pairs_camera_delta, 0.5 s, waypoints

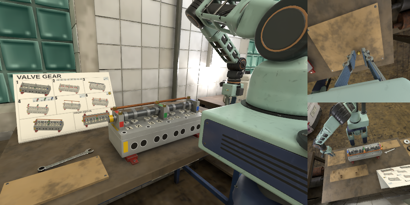R 411 77 857, -2 96 27, 85 -12 50, 25. Base. Camera 1159, 2 -96 -27

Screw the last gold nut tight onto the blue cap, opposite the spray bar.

position x=-1 y=+13 z=+2 rotation rx=-0.1 ry=+1.0 rz=+0.3 grip=-16 | base forward=+0 left=+0 turn_left=+0.0
